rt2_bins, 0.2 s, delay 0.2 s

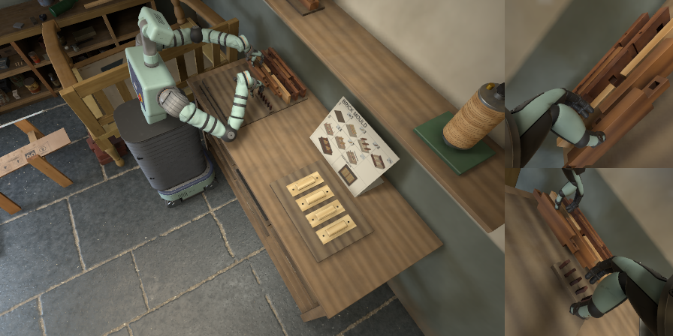R 543 -206 125, 1 0 -100, 97 24 1, 47, tips 13 9 105, 18 69 105, 4 69 105. L 673 22 105, 1 0 -100, -100 0 -1, 37, tips 13 -15 104, 18 -64 106, 3 -65 105. Base. Camera -54 -1266 1388, 24 44 -87, 88 -47 0

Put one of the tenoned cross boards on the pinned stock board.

0 128 128 128 128 128 128 106 128 128 128 128 128 128 128 128 128 128 128 124 129 128 128 140 128 128 128 128 128 128 128 128 128 128 128 128
